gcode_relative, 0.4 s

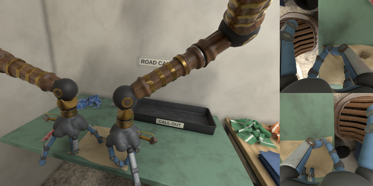R 353 -51 21, 0 0 -100, -65 76 0, 2, tips 0 -11 179, 138 0 164, 0 10 180, -141 0 162. L 349 178 17, 0 0 -100, 64 77 0, 0, tips 0 9 176, 116 0 177, 0 -6 174, -116 0 177. Base. Camera -42 -196 485, 90 22 -36, 26 -96 6

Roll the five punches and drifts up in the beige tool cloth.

T1 G91 G1 X2.5 Y0.4 Z1.4 A-0.3 B0.5 C1.2 S30.3
T1 M100 (thumb) 0.0 -15.3 0.3
T1 M100 (index) 3.4 0.0 -2.6
T1 M100 (middle) 0.4 13.6 0.9
T1 M100 (ring) -0.4 0.0 0.0
T2 M100 (thumb) 0.0 -1.4 -0.1
T2 M100 (middle) 0.0 1.2 0.0
